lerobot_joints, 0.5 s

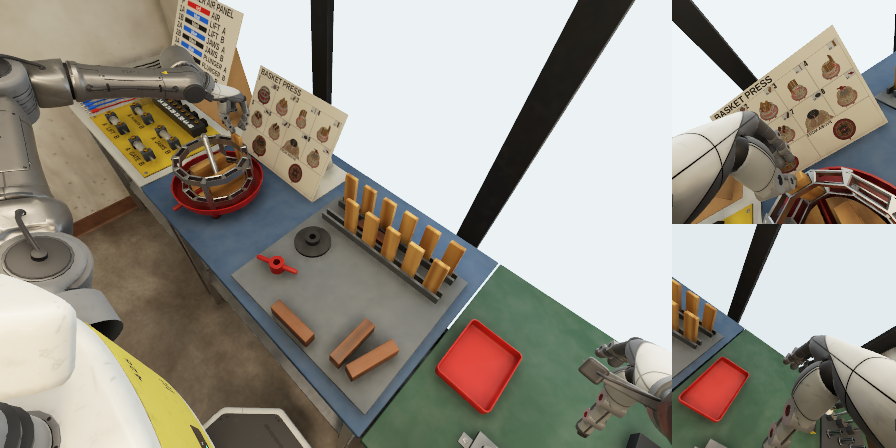R joints 69 95 -53 112 -96 67 -141, 557 -359 305, 0 0 -100, 100 0 0, 104, tips 9 -10 133, 25 112 135, 7 113 135, -11 113 131. L joints 67 100 -80 96 91 -39 21, 610 634 206, -1 -1 -100, -100 -7 1, 16, tips 15 -32 135, 26 -64 136, 7 -64 136, -11 -47 61. Torso joints 747. Base. Camera 211 -175 782, 47 44 -77, 71 -70 3
{"right_j1.pos": 68.8, "right_j2.pos": 94.9, "right_j3.pos": -53.1, "right_j4.pos": 111.8, "right_j5.pos": -96.3, "right_j6.pos": 67.1, "right_j7.pos": -140.8, "right_grip.pos": 100, "right_thumb_x.pos": 8.8, "right_thumb_y.pos": -10.0, "right_thumb_z.pos": 133.1, "right_index_x.pos": 24.9, "right_index_y.pos": 112.3, "right_index_z.pos": 134.9, "right_middle_x.pos": 6.5, "right_middle_y.pos": 112.7, "right_middle_z.pos": 135.3, "right_ring_x.pos": -11.4, "right_ring_y.pos": 113.1, "right_ring_z.pos": 131.3, "left_j1.pos": 66.9, "left_j2.pos": 99.9, "left_j3.pos": -80.0, "left_j4.pos": 96.1, "left_j5.pos": 91.2, "left_j6.pos": -38.7, "left_j7.pos": 20.7, "left_grip.pos": 16, "left_thumb_x.pos": 15.4, "left_thumb_y.pos": -31.7, "left_thumb_z.pos": 134.6, "left_index_x.pos": 25.5, "left_index_y.pos": -63.7, "left_index_z.pos": 135.8, "left_middle_x.pos": 7.0, "left_middle_y.pos": -64.4, "left_middle_z.pos": 135.7, "left_ring_x.pos": -11.1, "left_ring_y.pos": -46.9, "left_ring_z.pos": 60.6, "t1.pos": 747.4, "forward.pos": 0.0, "left.pos": 0.0, "turn_left.pos": 0.0}

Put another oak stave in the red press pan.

{"right_j1.pos": 68.6, "right_j2.pos": 94.9, "right_j3.pos": -53.2, "right_j4.pos": 111.9, "right_j5.pos": -96.4, "right_j6.pos": 66.9, "right_j7.pos": -140.8, "right_grip.pos": 100, "right_thumb_x.pos": 8.8, "right_thumb_y.pos": -9.9, "right_thumb_z.pos": 133.1, "right_index_x.pos": 24.9, "right_index_y.pos": 112.2, "right_index_z.pos": 134.9, "right_middle_x.pos": 6.5, "right_middle_y.pos": 112.7, "right_middle_z.pos": 135.4, "right_ring_x.pos": -11.4, "right_ring_y.pos": 113.0, "right_ring_z.pos": 131.4, "left_j1.pos": 72.2, "left_j2.pos": 93.5, "left_j3.pos": -79.7, "left_j4.pos": 104.2, "left_j5.pos": 76.7, "left_j6.pos": -45.5, "left_j7.pos": 40.6, "left_grip.pos": 34, "left_thumb_x.pos": 14.4, "left_thumb_y.pos": -24.2, "left_thumb_z.pos": 134.6, "left_index_x.pos": 25.5, "left_index_y.pos": -75.0, "left_index_z.pos": 135.8, "left_middle_x.pos": 7.0, "left_middle_y.pos": -76.3, "left_middle_z.pos": 135.6, "left_ring_x.pos": -11.1, "left_ring_y.pos": -44.0, "left_ring_z.pos": 70.0, "t1.pos": 748.5, "forward.pos": -0.1, "left.pos": 0.0, "turn_left.pos": 0.0}
